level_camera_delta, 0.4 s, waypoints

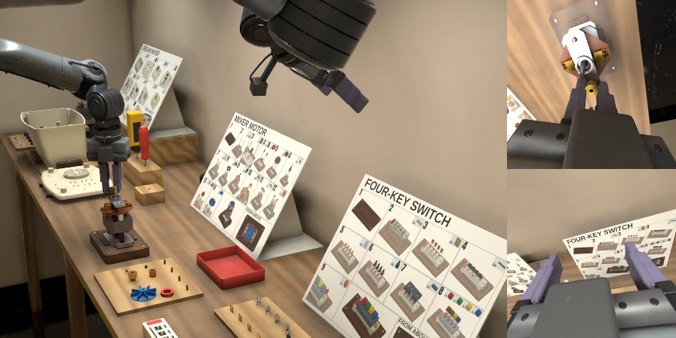R 154 243 1173, 66 65 37, 42 10 -90, 94. L -353 566 1608, 1 100 0, -100 1 5, 19. Base. Camera 720, 0 31 95, 100 0 0

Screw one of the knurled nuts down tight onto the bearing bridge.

R500500499500500500500 L499500499500554500481 B500500500
